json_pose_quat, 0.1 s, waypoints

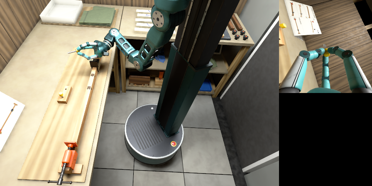R 416 -292 214, 97 9 22, -9 -72 69, 12, tips 0 -11 152, 14 8 152, -14 8 152. Base. Camera 469 527 843, -29 -53 -79, -90 43 5
{"arm": {"position": [0.416, -0.292, 0.214], "rotation": [0.267, 0.565, 0.266, 0.734], "gripper": 0.012, "thumb": [0.000, -0.011, 0.152], "index": [0.014, 0.008, 0.152], "middle": [-0.014, 0.008, 0.152]}, "base": [0.000, 0.000, 0.000]}

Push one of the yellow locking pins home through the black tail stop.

{"arm": {"position": [0.352, -0.290, 0.202], "rotation": [0.156, 0.605, -0.008, 0.781], "gripper": 0.010, "thumb": [0.001, 0.010, 0.139], "index": [-0.013, -0.010, 0.132], "middle": [0.012, -0.006, 0.134]}, "base": [0.000, 0.000, 0.001]}
